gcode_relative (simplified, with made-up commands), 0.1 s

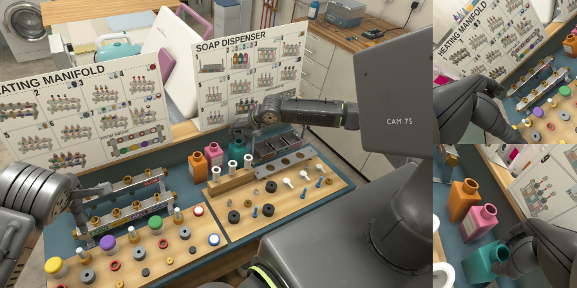R 613 -146 123, 0 0 -100, 87 50 0, 27, tips 13 17 105, 20 57 106, 5 57 106, -9 34 56, -18 33 50. L 400 348 332, 0 0 -100, -100 0 0, 81, tips 13 10 103, 18 -89 104, 3 -90 105, -11 -90 102, -24 -88 86. Base. Camera 17 250 794, 64 -33 -69, -45 -89 1

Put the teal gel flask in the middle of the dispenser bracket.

T1 G91 G1 X0.1 Y0.2 Z10.0 A0.0 B0.1 C-1.5 S9.5
T1 M100 (thumb) 0.9 9.2 -3.0
T1 M100 (index) -1.0 -3.5 -1.0
T1 M100 (middle) 0.0 -3.5 -1.0
T1 M100 (ring) 0.0 0.0 -2.0
T1 M100 (little) 0.0 0.0 -1.0
